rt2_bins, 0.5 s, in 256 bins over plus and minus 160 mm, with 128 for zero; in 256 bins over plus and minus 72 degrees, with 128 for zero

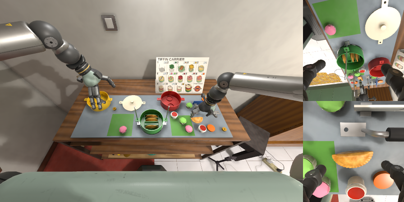R 489 -337 72, 0 2 -100, 8 -100 -2, 95, tips 0 -57 145, 23 103 129, 0 56 147, -23 102 129. L 508 234 281, -4 -37 -93, 97 -24 6, 95, tips 0 57 145, 23 -102 130, 0 -56 146, -23 -102 129. Base. Head 0 52. Camera 130 0 697, 61 0 -79, 0 -100 0

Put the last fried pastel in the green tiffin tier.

0 129 129 101 128 128 128 62 128 128 128 128 128 128 128 128 128 128 128 128 128 128 128 128 128 128 61 128 128 128 128 128 128 128 128 128 128 128 128 128 128 128 128 128
